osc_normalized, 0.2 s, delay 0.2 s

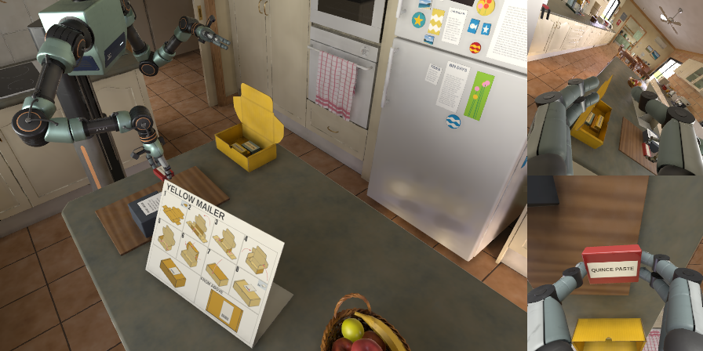R 346 -378 89, 7 8 -99, -71 71 0, 64, tips 0 -44 145, 12 38 147, -12 38 147. L 540 114 392, 72 -68 -11, -50 -63 60, 42, tips 0 30 145, 12 -29 147, -12 -29 146. Base. Camera 817 -1467 942, -7 78 -63, 100 5 -4

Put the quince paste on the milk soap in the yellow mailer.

[0.193, 0.154, 0.027, -0.003, -0.002, -0.007, 0.21, 0.000, 0.000, 0.000, 0.000, 0.000, 0.000, 0.000, 0.000, 0.000, 0.003, 0.001, -0.001, 0.000, 0.000, 0.000, 0.33, 0.000, 0.000, 0.000, 0.000, 0.000, 0.000, 0.000, 0.000, 0.000, 0.000, 0.000, 0.000]
